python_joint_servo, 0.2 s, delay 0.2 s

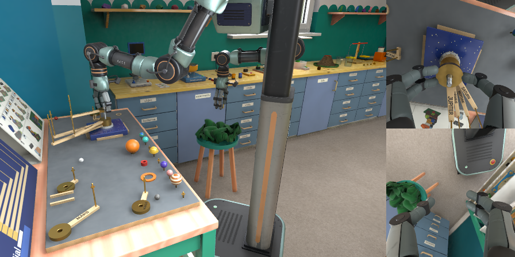R joints -46 4 130 1 -84 -80, 175 -255 46, 0 -3 -100, 13 99 -3, 60, tips 0 -39 146, 12 38 146, -12 38 146. L joints 25 -4 77 -4 -102 -32, 547 207 108, 0 0 -100, -84 54 0, 39, tips 0 28 130, 12 -28 131, -12 -28 131. Torso joints 798. Base. Camera -165 1058 477, 33 -86 -39, -93 -36 1
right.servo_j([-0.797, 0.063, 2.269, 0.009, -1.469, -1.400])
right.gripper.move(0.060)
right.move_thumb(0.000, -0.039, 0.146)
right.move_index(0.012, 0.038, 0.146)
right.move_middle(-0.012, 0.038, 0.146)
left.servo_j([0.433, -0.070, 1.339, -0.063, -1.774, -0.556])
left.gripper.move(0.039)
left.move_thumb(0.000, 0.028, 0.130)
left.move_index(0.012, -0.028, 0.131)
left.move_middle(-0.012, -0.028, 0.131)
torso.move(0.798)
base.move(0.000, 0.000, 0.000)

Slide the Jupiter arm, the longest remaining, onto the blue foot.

left.servo_j([0.424, -0.065, 1.241, -0.058, -1.665, -0.552])
left.gripper.move(0.024)
left.move_thumb(0.000, 0.010, 0.121)
left.move_index(0.012, -0.014, 0.126)
left.move_middle(-0.012, -0.016, 0.126)
